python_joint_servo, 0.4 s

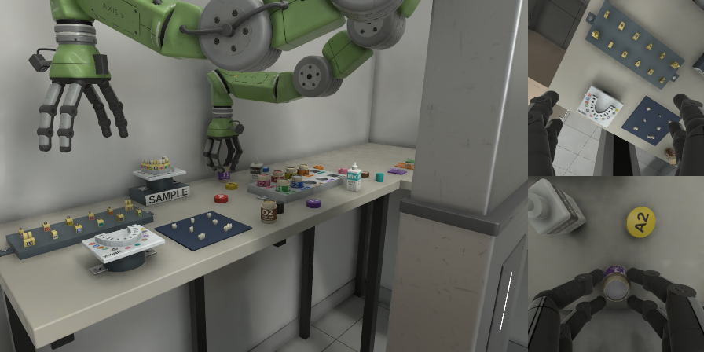R joints -10 31 8 56 142 115 62, 599 -102 46, 0 0 -100, 0 100 0, 25, tips 18 -20 146, 18 20 147, -18 21 146, -18 -20 147. L joints 26 -34 90 59 115 154 -150, 403 352 207, -1 0 -100, 52 -85 0, 126, tips 18 74 147, 18 -74 147, -18 -74 147, -18 74 147. Torso joints 831. Base. Camera -251 579 304, 68 -69 -26, -71 -71 1
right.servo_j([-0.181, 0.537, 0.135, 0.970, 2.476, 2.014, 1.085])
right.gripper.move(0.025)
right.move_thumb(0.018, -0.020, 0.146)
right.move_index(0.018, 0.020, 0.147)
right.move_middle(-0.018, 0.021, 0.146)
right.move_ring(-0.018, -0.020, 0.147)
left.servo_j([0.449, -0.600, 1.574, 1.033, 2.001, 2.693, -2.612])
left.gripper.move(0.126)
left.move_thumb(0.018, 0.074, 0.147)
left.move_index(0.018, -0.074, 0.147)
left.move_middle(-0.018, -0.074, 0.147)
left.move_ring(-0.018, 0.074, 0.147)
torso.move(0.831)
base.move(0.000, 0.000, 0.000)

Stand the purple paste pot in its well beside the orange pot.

right.servo_j([-0.180, 0.550, 0.110, 0.947, 2.505, 1.957, 1.115])
right.gripper.move(0.000)
right.move_thumb(0.018, -0.007, 0.142)
right.move_index(0.018, 0.000, 0.140)
right.move_middle(-0.018, 0.002, 0.140)
right.move_ring(-0.018, 0.000, 0.140)
left.servo_j([0.448, -0.597, 1.573, 1.030, 2.000, 2.693, -2.612])
